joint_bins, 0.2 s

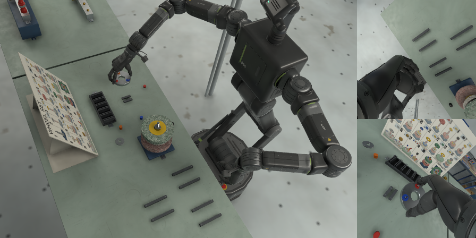R joints 74 65 -90 89 66 -42 32, 538 -377 957, -1 3 -100, 100 6 -1, 85, tips 15 -2 126, 24 99 126, 6 98 125, -10 42 56, -22 42 51. L joints 87 78 -90 111 96 -78 125, 393 318 1048, 8 -75 -66, 1 -66 75, 40, tips 15 -19 124, 21 -74 125, 4 -75 125, -12 -75 122, -28 -77 109. Torso joints 393. Base. Camera 965 696 2294, -35 -45 -82, -87 48 11

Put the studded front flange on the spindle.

132 116 133 152 93 91 189 187 128 128 128 128 128 128 128 128 128 128 128 128 128 128 128 128 128 128 128 128 128 128 106 128 128 128 128 128 128 128 128 128 128 128 128 128 128 128 128 128 128 128
